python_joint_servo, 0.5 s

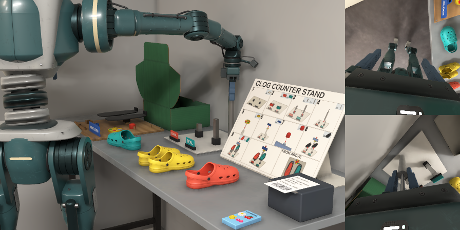R joints 86 68 -108 42 -74 75 -116, 429 -661 971, 0 1 -100, -100 4 0, 24. L joints 107 24 -100 132 -81 77 -75, 271 51 1078, 0 0 -100, 0 -100 0, 110. Torso joints 492. Base. Camera -1431 -455 1294, 98 1 -21, 1 -100 -1
right.servo_j([1.505, 1.195, -1.884, 0.741, -1.296, 1.309, -2.022])
right.gripper.move(0.024)
left.servo_j([1.863, 0.426, -1.752, 2.304, -1.410, 1.352, -1.304])
left.gripper.move(0.110)
torso.move(0.492)
base.move(0.000, 0.000, 0.000)

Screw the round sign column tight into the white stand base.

right.servo_j([1.502, 1.196, -1.880, 0.737, -1.294, 1.307, -1.645])
right.gripper.move(0.022)
left.servo_j([1.863, 0.425, -1.752, 2.303, -1.410, 1.352, -1.304])
